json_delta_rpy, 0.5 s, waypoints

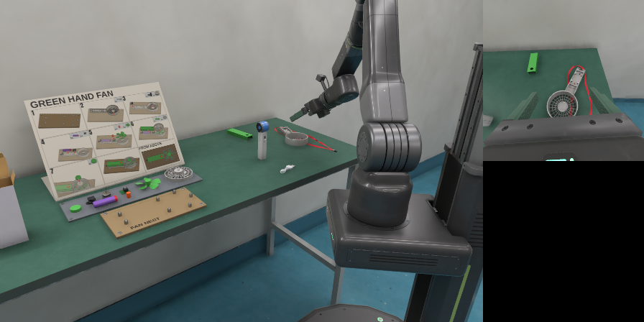R 234 -554 914, 60 -53 -60, -66 -75 0, 102. Base. Camera 312 841 1335, 11 -91 -41, -99 -12 0

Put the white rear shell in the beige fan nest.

{"arm": {"position": {"x": -0.8, "y": 0.7, "z": -31.8}}, "base": {"forward": 0.1, "left": 0.1, "turn_left": 0.0}}
